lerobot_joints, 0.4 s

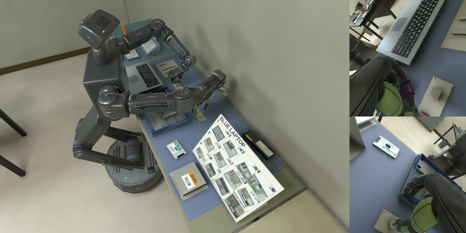R joints 93 13 -103 54 116 -115 -153, 493 -143 896, 0 0 -100, -96 -26 0, 56, tips 15 11 124, 24 82 126, 6 83 125, -10 40 66, -22 39 60. L joints 102 26 -120 89 -55 95 35, 398 170 860, 0 -1 -100, 95 -32 0, 18, tips 17 -24 107, 17 -69 109, 6 -44 66, -10 -41 59, -21 -41 54. Torso joints 365. Base. Camera 225 -848 1737, 10 63 -77, 98 -19 -2
{"right_j1.pos": 92.6, "right_j2.pos": 13.3, "right_j3.pos": -103.2, "right_j4.pos": 54.4, "right_j5.pos": 115.6, "right_j6.pos": -115.0, "right_j7.pos": -152.8, "right_grip.pos": 59, "right_thumb_x.pos": 15.0, "right_thumb_y.pos": 11.2, "right_thumb_z.pos": 124.4, "right_index_x.pos": 23.8, "right_index_y.pos": 82.3, "right_index_z.pos": 125.7, "right_middle_x.pos": 6.4, "right_middle_y.pos": 82.7, "right_middle_z.pos": 125.1, "right_ring_x.pos": -10.2, "right_ring_y.pos": 40.1, "right_ring_z.pos": 65.7, "right_little_x.pos": -21.8, "right_little_y.pos": 39.0, "right_little_z.pos": 59.7, "left_j1.pos": 101.8, "left_j2.pos": 25.5, "left_j3.pos": -120.1, "left_j4.pos": 88.6, "left_j5.pos": -55.1, "left_j6.pos": 95.3, "left_j7.pos": 35.2, "left_grip.pos": 18, "left_thumb_x.pos": 17.0, "left_thumb_y.pos": -23.5, "left_thumb_z.pos": 106.8, "left_index_x.pos": 16.9, "left_index_y.pos": -68.6, "left_index_z.pos": 108.5, "left_middle_x.pos": 6.2, "left_middle_y.pos": -43.7, "left_middle_z.pos": 66.0, "left_ring_x.pos": -9.5, "left_ring_y.pos": -41.1, "left_ring_z.pos": 59.1, "left_little_x.pos": -21.5, "left_little_y.pos": -40.6, "left_little_z.pos": 53.9, "t1.pos": 365.3, "forward.pos": 0.0, "left.pos": 0.0, "turn_left.pos": 0.0}

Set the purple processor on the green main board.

{"right_j1.pos": 92.6, "right_j2.pos": 13.3, "right_j3.pos": -103.2, "right_j4.pos": 54.4, "right_j5.pos": 115.6, "right_j6.pos": -114.9, "right_j7.pos": -152.9, "right_grip.pos": 59, "right_thumb_x.pos": 14.9, "right_thumb_y.pos": 10.9, "right_thumb_z.pos": 124.4, "right_index_x.pos": 23.6, "right_index_y.pos": 82.9, "right_index_z.pos": 125.8, "right_middle_x.pos": 6.4, "right_middle_y.pos": 82.7, "right_middle_z.pos": 125.6, "right_ring_x.pos": -10.3, "right_ring_y.pos": 39.8, "right_ring_z.pos": 64.8, "right_little_x.pos": -21.5, "right_little_y.pos": 38.9, "right_little_z.pos": 59.7, "left_j1.pos": 101.7, "left_j2.pos": 17.3, "left_j3.pos": -118.8, "left_j4.pos": 91.5, "left_j5.pos": -58.1, "left_j6.pos": 96.5, "left_j7.pos": 30.2, "left_grip.pos": 3, "left_thumb_x.pos": 16.6, "left_thumb_y.pos": -25.8, "left_thumb_z.pos": 106.1, "left_index_x.pos": 17.5, "left_index_y.pos": -65.2, "left_index_z.pos": 106.9, "left_middle_x.pos": 6.2, "left_middle_y.pos": -43.7, "left_middle_z.pos": 65.9, "left_ring_x.pos": -9.6, "left_ring_y.pos": -41.2, "left_ring_z.pos": 58.8, "left_little_x.pos": -21.2, "left_little_y.pos": -40.6, "left_little_z.pos": 54.0, "t1.pos": 365.6, "forward.pos": -0.2, "left.pos": 0.0, "turn_left.pos": 0.0}
